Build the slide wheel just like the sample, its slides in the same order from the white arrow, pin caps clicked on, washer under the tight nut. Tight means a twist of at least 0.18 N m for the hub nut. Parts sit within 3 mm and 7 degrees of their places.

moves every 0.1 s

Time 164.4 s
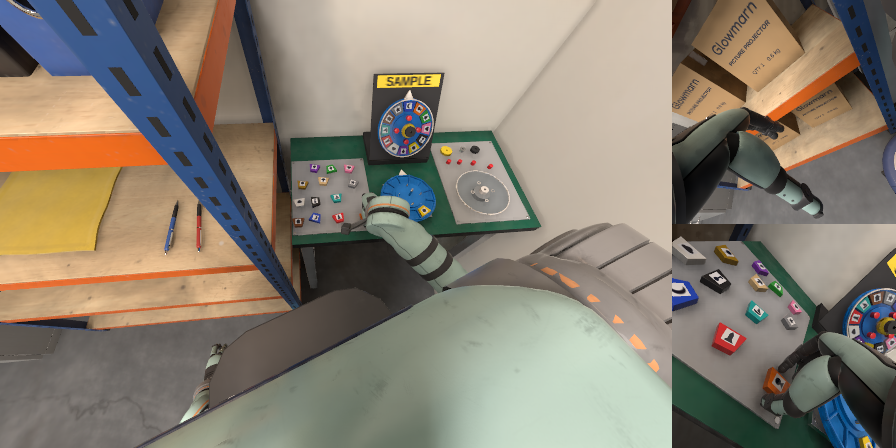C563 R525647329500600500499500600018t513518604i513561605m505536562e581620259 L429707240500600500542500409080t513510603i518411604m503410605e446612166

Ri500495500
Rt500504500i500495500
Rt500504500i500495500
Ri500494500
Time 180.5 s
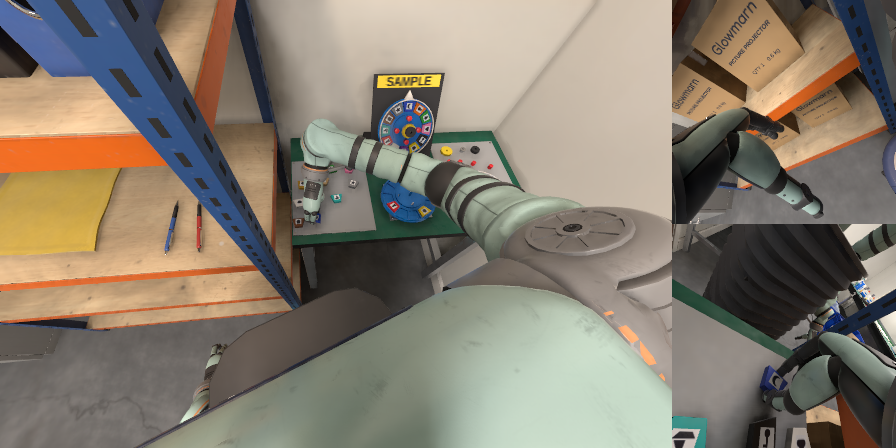C564 R491646329500600500472500404011t513522604i513554606m505537559e559596320 L429707239500600500542499409080t513510603i518411604m503410605e447612166

R502481500501508500500t501512497i501489496m500500497
R506476502501518501500
R512475505500528501500i502489497m500500497
R521481509499533500500e539499489
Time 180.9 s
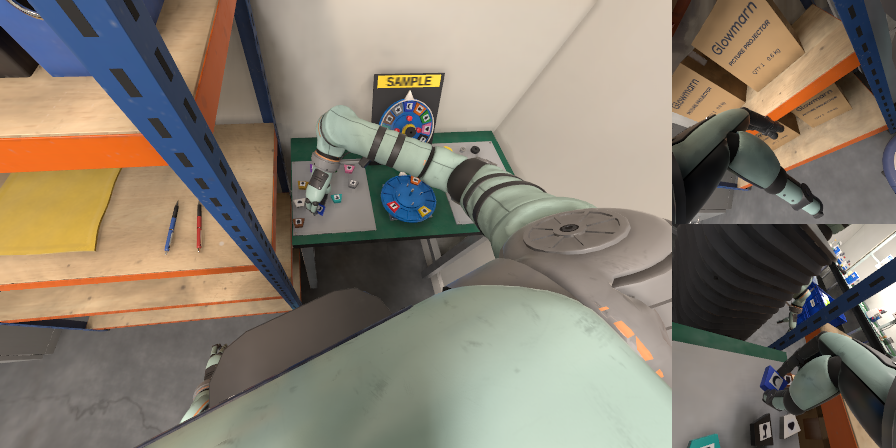C563 R495636331500600501442501418011t513522604i513554605m505537556e569593320 L429707239500600500542500409080t513510603i518411604m503410605e447612166

R528489513499534500500m500500498e542501483
R530495515500535501500e543501480
R531498515500536500500m500500498e541500477
R531498515500535500500e537499475
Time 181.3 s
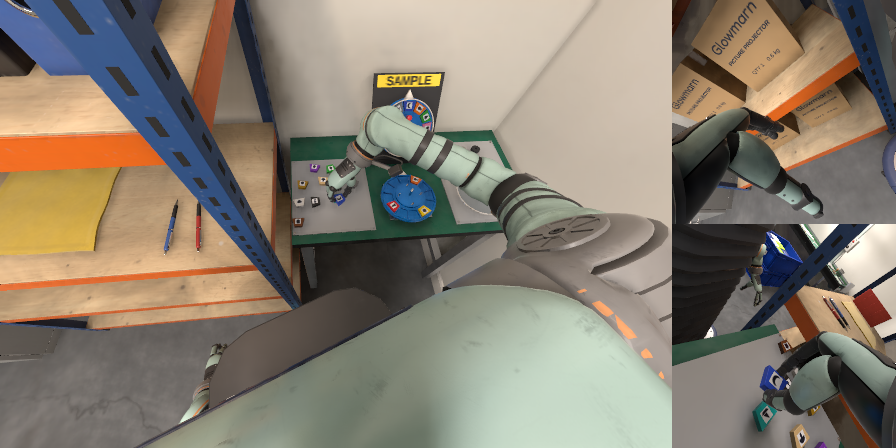C564 R509634337500600500408500461011t513522604i513554606m506537554e587593311 L429707239500600500542500409080t513510603i518411604m503410605e446612166

R531498515500535500500
R531499515500535500500m500501498
R531499515500535500500
R531499515501535500500e523498474
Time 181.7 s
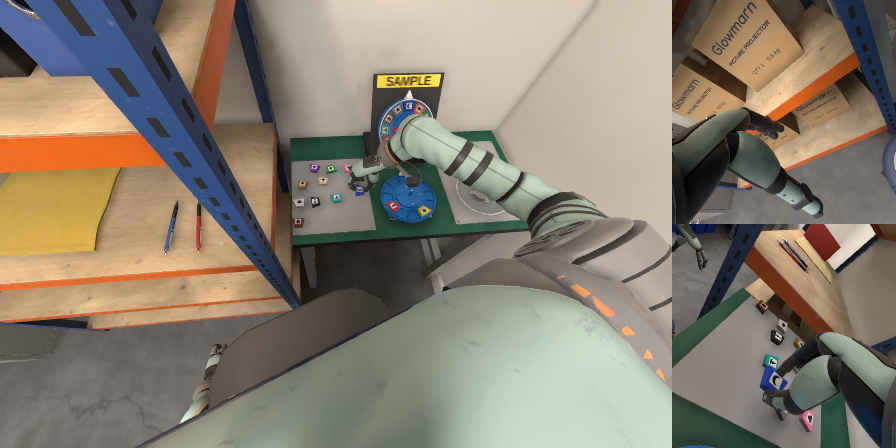C563 R522634345500600499401500514011t513522604i513554606m506538552e601591300 L429707240500600500542500409080t513510603i518411604m503410605e446612166

R530499515501535500500e519500474
R530499515500535500500e515501477
R531499515500535500500e511503478
R531499515501535499500e507505480
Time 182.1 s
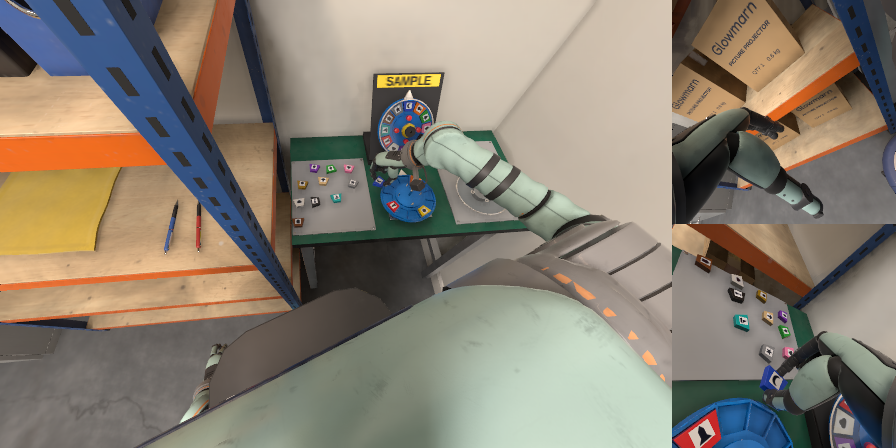C563 R536634352499600499423500563011t513522604i513554606m506538552e608592289 L429707240500600500542500409080t513510603i518411604m503410605e446612166

R530499515501535499500e503507483
R530500515500536499500e498511485
R529501515500535499500e494514488
R526505514501532499500e490516490
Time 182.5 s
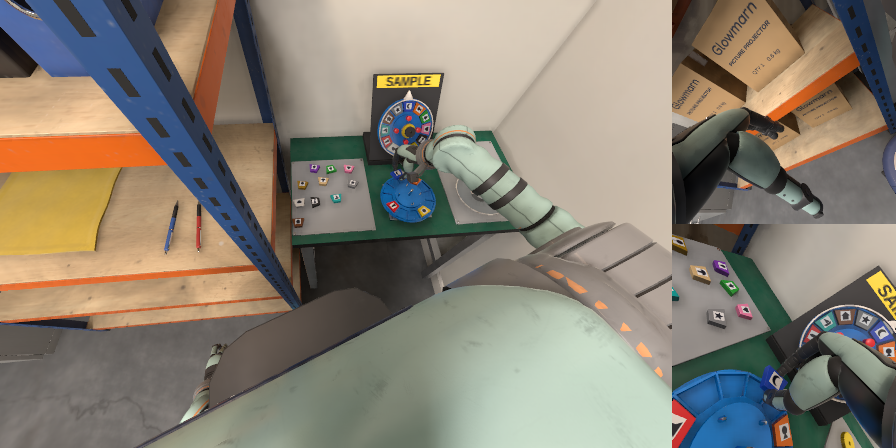C563 R550635359499600500466500594011t513522604i513554606m506538552e608596283 L429707240500600500542500409080t513510603i518411604m503410605e446612166

R521509511500528499500
R513512506500520499500
R504513502500510499500
R500508500500504499500
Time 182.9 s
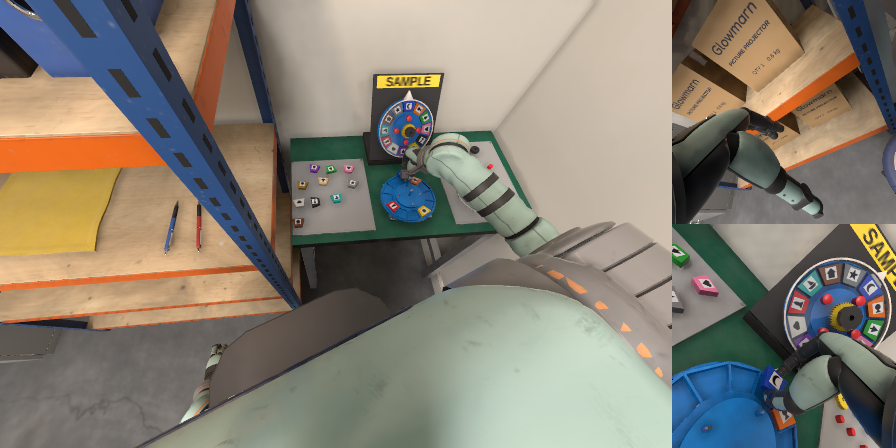C563 R555640361499600500490500600011t513522604i513554606m506538552e603602280 L429707240500600500542500409080t513510603i518411604m503410605e446612166

hold
hold
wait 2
Rt501509498i500491497
R499498500499500500500t500503499i500497499
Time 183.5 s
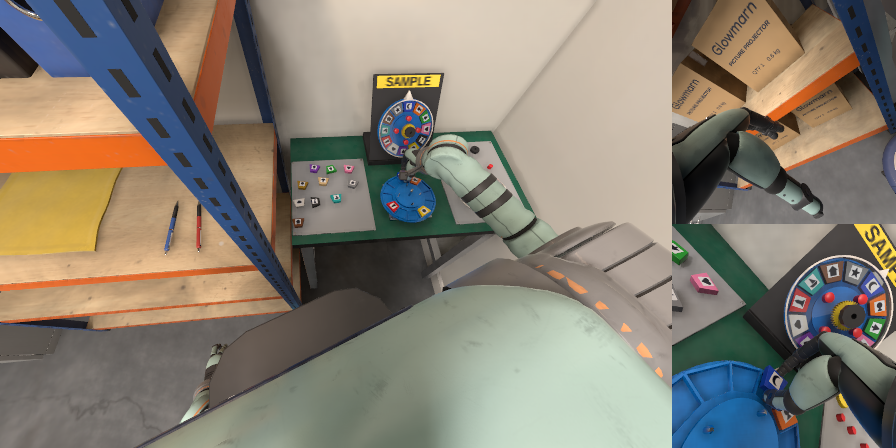C563 R555641361500600500491500600011t513522604i513554606m506538552e603602280 L429707240500600500542500409080t513510603i518411604m503410605e446612166

R499497501494500499500t500499500i500501500
R500495501488500498500t500499500i501501500
R500494500482500498500t500498500i501502500
R499494498479500498500t500498500i500502500
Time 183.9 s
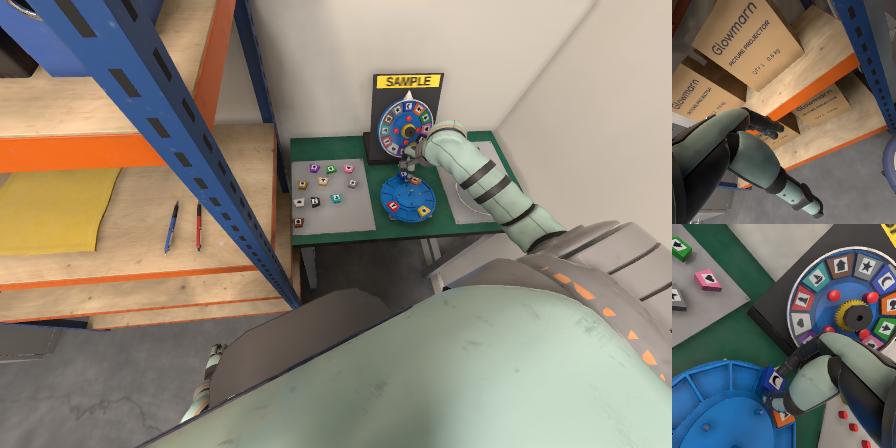C563 R555639361502599483491517598014t513520604i513556606m506538552e602600288 L429707240500600500542500409080t513510603i518411604m503410605e446612166

R500494494483500498500t500494500i500507500m500500502
R501495491489500499500t500496500m500499505
R500497492494500500500t500498500i500504500
R500497495m500500505
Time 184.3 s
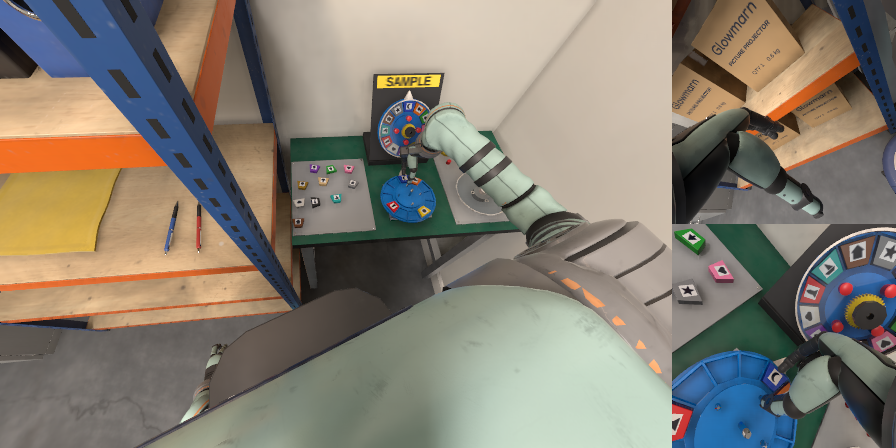C563 R555638358503594465491535593021t513516604i513562606m506537555e602596293 L429707239500600500542499409080t513510603i518411604m503410605e446612166

R500495498501500500500m500500505
R498492500504500500500
R488491500507502500500m500499503
R475491499508504499500
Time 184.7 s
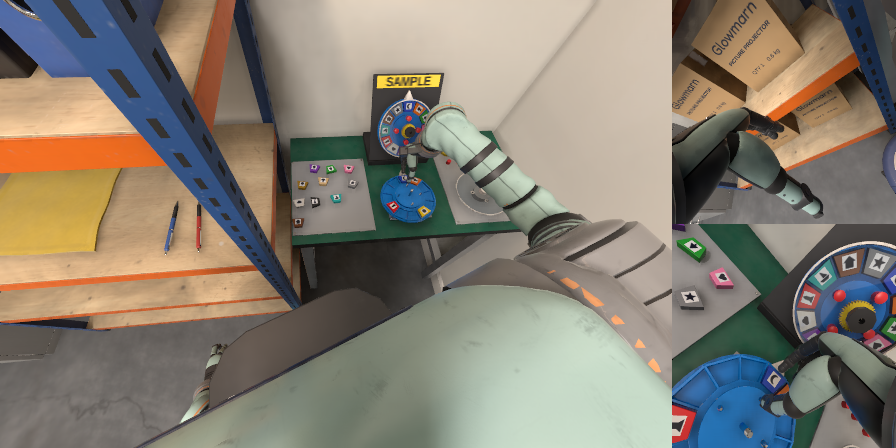C563 R553636358503595470493530595021t513516604i513562606m506537561e602596293 L429707240500600500542500409080t513510603i518411604m503410605e446612166

R463493498508509498500
R453496498509513498500e467520512
R449498498509514498500
R450499498509514498500i499500500
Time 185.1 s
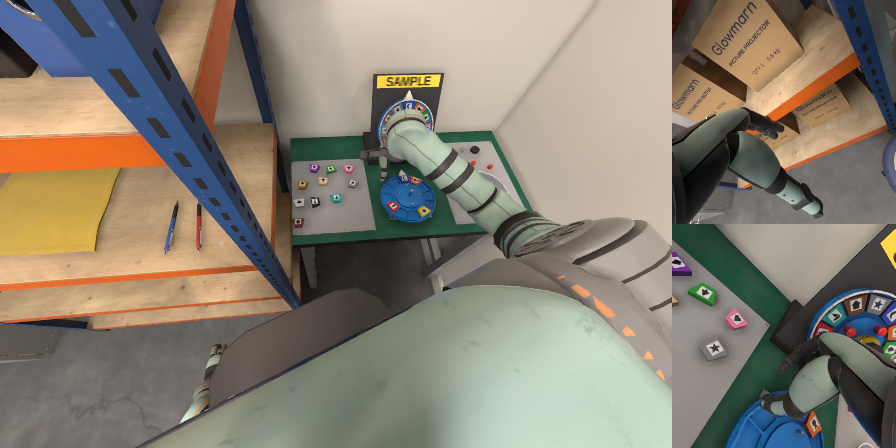C563 R534634358502598482510517598020t513516604i513562606m506536562e588604298 L429707240500600500542500409080t513510603i518411604m503410605e446612166

R456502498509513499500
R464506497509511500500
R478512497509508501500
R491515498508505501500
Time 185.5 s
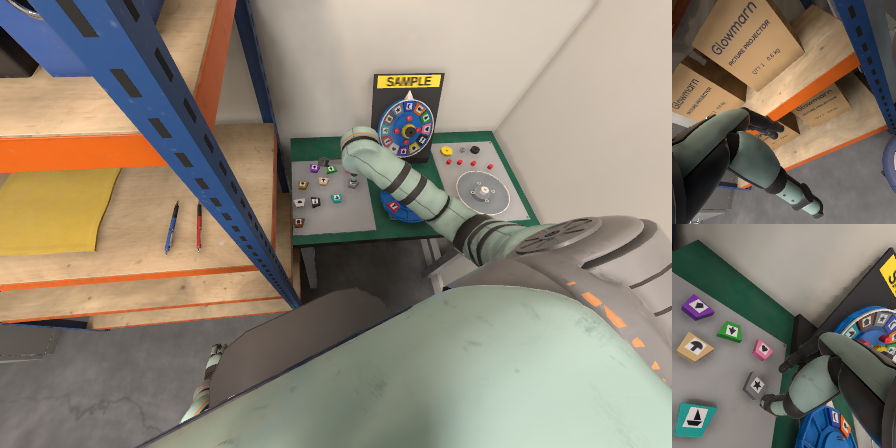C563 R519638357501600496527504596020t513516604i512562606m506536562e574611299 L430707240500600500542499409080t513510603i518411604m503410605e447612166

R497510498505502501500
hold
hold
hold
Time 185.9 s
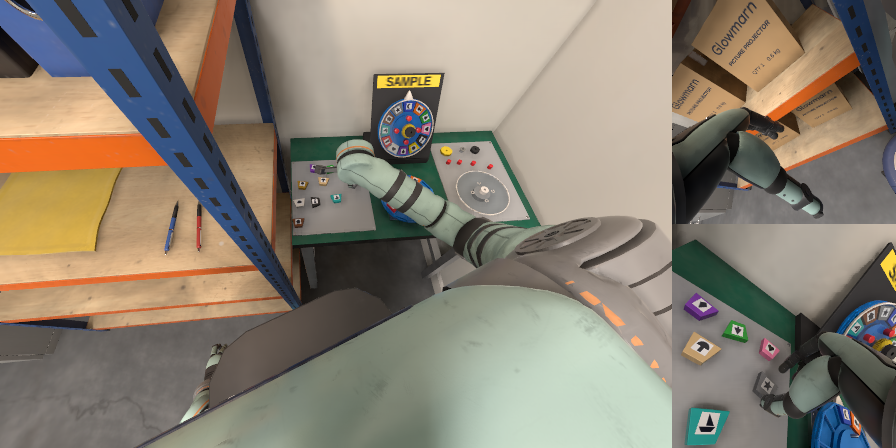C563 R517641357500600500529500596020t513516604i512562606m506536562e574611298 L429707240500600500542500409080t513510603i518411604m503410605e446612166

R501505500
R501511500500499500500
R500511500500498500500e506496503
R500509500500498500500
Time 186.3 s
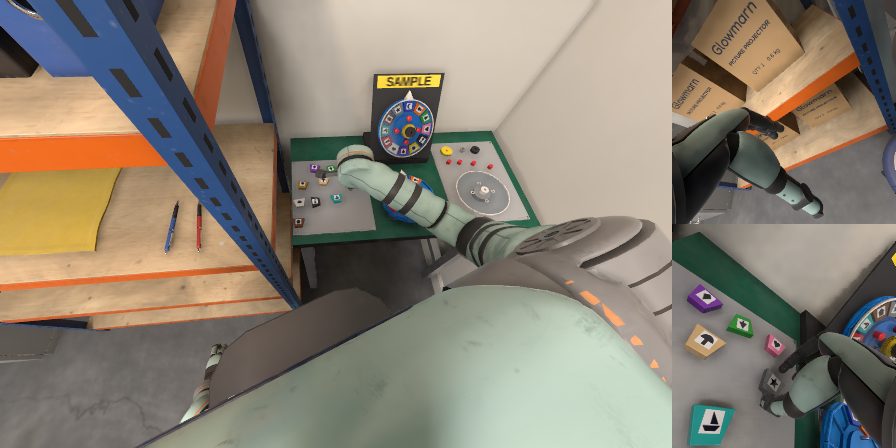C563 R517645358500600500528500596020t513516604i512562606m506536562e576610298 L429707240500600500542500409080t513510603i518411604m503410605e446612166

R500504500
hold
hold
R501499499t500502500i500496500
Rt500505500i500493500
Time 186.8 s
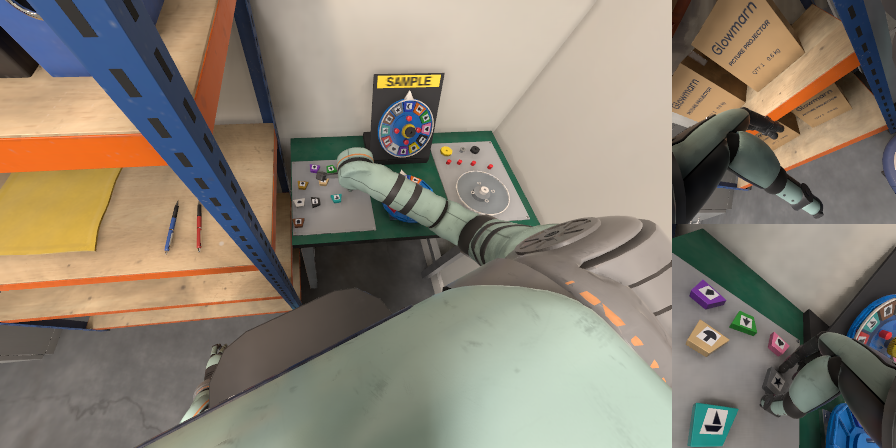C563 R518647358500600500527500596020t513517604i512562606m506536562e577610298 L429707240500600500542500409080t513510603i518411604m503410605e446612166

hold
Rt500504500i501493499
Rt500504500i501493499
Rt500499500i500497500
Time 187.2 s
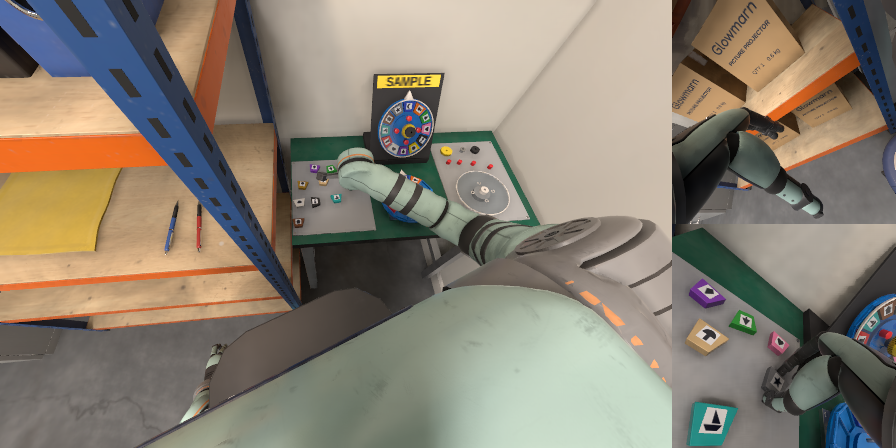C563 R518647358500600500527500596012t513521604i513555605m506536562e577610298 L429707240500600500542500409080t513510603i518411604m503410605e446612166

Rt500504499i500496499
Rt501508498i501492498m500500498
R500497500t501512497i502490496m500500497
R500487499500496500500i502490497
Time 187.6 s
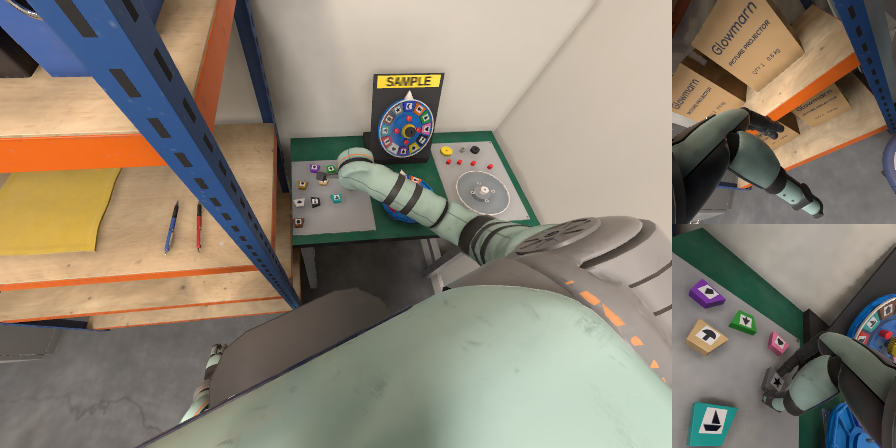C563 R518646358500600500527500596011t513521604i513553605m506536560e577610298 L429707240500600500542500409080t513510603i518411604m503410605e446612166

R502477499500491500500m500500497
R515473500500482500500i501490497m500500497
R529473501500472500500
R542482500500466500500m500500497
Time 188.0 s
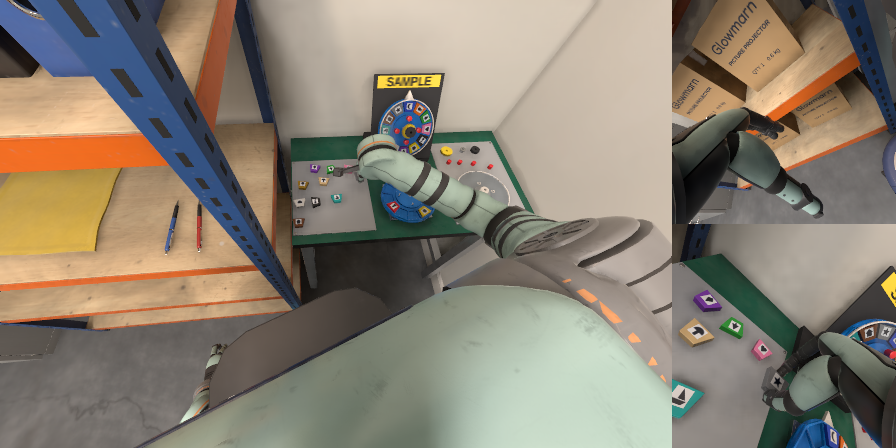C563 R524636358500600500500500600011t513522604i513553605m506536557e591601300 L430707240500600500542500409080t513510603i518411604m503410605e447612166

R549493500500464500500
R547501500499466501500
R540505500500470501500m500501498
R525510501501479501500
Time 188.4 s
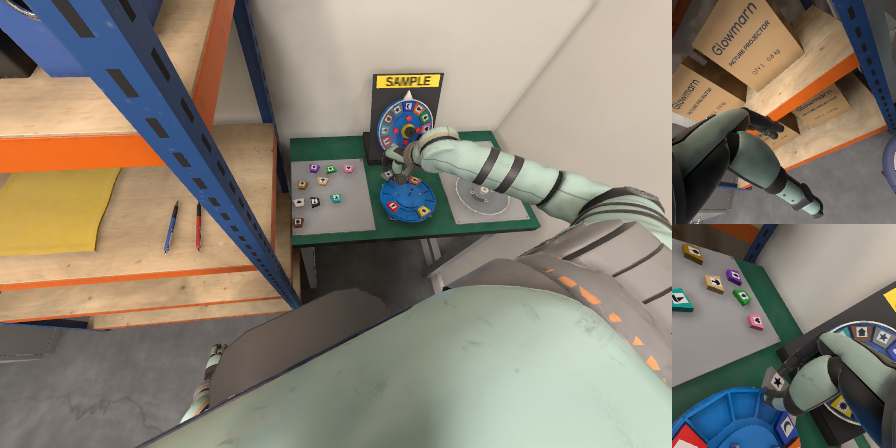C563 R543637358500600500451500587011t513522604i513553605m506537554e613578295 L429707240500600500542500409080t513510603i518411604m503410605e446612166

R511513501500489500500
R504508500500496500500
R501502500500499500500
hold
